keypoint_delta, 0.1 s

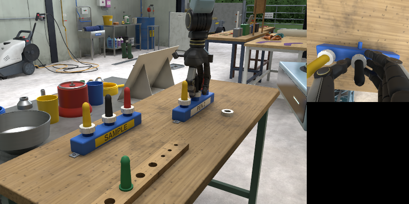R 171 337 1171, 0 100 0, 47 0 88, 41, tips 0 -31 176, 30 27 178, 0 34 179, -30 26 178. Base. Camera 425, 0 31 95, 100 0 0

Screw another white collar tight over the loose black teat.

R499501500490500529510500471t500503499i500500500m500492499r500500500 B500500500
